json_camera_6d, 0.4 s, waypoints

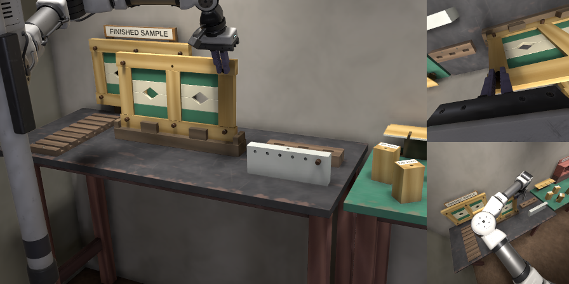R 27 -208 1520, 20 76 62, -89 -13 44, 11. Base. Camera 630, -4 -93 -37
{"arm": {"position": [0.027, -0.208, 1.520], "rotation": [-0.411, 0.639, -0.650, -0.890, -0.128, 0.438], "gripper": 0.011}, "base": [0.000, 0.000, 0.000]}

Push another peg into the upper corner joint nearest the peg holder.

{"arm": {"position": [0.025, -0.205, 1.519], "rotation": [-0.403, 0.675, -0.619, -0.890, -0.131, 0.436], "gripper": 0.000}, "base": [0.001, 0.000, 0.000]}
